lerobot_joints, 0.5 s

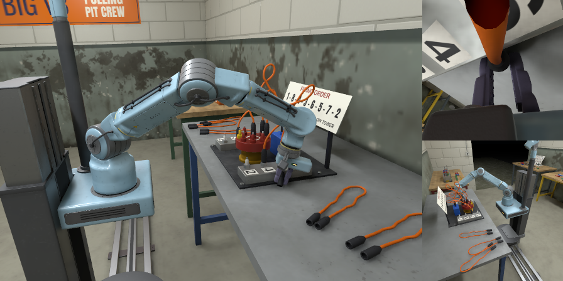R joints 44 57 43 79 -59 87 -89, 583 -202 877, -23 11 -97, 89 -38 -26, 17. Torso joints 490. Base. Camera 196 -946 1297, 21 92 -33, 97 -23 -3
{"j1.pos": 44.5, "j2.pos": 57.0, "j3.pos": 43.2, "j4.pos": 79.2, "j5.pos": -59.0, "j6.pos": 87.0, "j7.pos": -89.1, "grip.pos": 24, "t1.pos": 490.2, "forward.pos": 0.0, "left.pos": 0.0, "turn_left.pos": 0.0}

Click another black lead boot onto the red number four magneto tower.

{"j1.pos": 58.4, "j2.pos": 43.9, "j3.pos": 53.5, "j4.pos": 95.7, "j5.pos": -46.6, "j6.pos": 69.9, "j7.pos": -68.1, "grip.pos": 0, "t1.pos": 489.8, "forward.pos": 0.0, "left.pos": 0.1, "turn_left.pos": 0.0}
